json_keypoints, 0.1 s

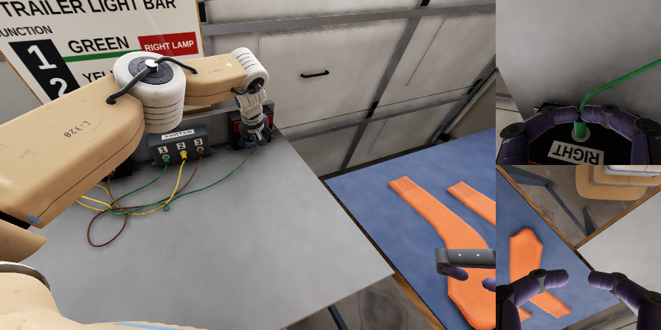R 283 -223 180, 17 0 -99, 0 100 0, 20, tips 0 -18 130, 0 18 130. L 622 189 36, 36 -1 -93, -63 74 -25, 0, tips 0 10 130, 0 -7 130. Base. Head 21 45. Camera 106 27 478, 66 25 -71, 36 -93 0
{"right": {"points": [262.8, -223.1, 298.5, 283.2, -242.6, 180.2, 283.1, -203.1, 180.3], "thumb": [0.0, -18.3, 130.1], "index": [0.0, 17.8, 130.3]}, "left": {"points": [579.3, 190.2, 148.2, 615.8, 196.8, 33.6, 628.6, 181.7, 38.6], "thumb": [0.0, 10.0, 129.7], "index": [0.0, -7.0, 129.6]}, "base": [0.0, 0.0, 0.000], "head": [0.364, 0.788]}

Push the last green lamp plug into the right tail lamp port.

{"right": {"points": [262.7, -223.0, 298.6, 283.1, -242.7, 180.3, 283.0, -203.0, 180.3], "thumb": [0.0, -18.5, 130.2], "index": [0.0, 18.1, 130.4]}, "left": {"points": [582.4, 195.2, 149.5, 620.0, 202.1, 35.3, 632.5, 187.4, 40.3], "thumb": [0.0, -6.5, 117.8], "index": [0.0, 17.1, 111.4]}}
